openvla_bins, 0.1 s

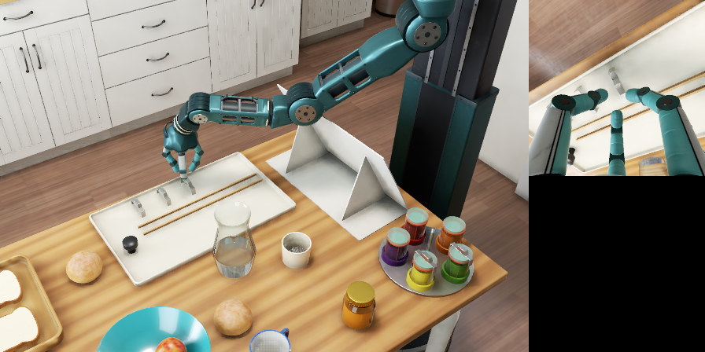R -227 -17 1678, 0 76 65, 91 27 -31, 30, tips 0 -23 153, 20 12 152, -20 12 152. Base. Camera 1155, 0 -76 -65

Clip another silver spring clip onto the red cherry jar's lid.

128 131 130 128 129 129 52 128 128 128 128 128 128 128 128 128 128 128 128
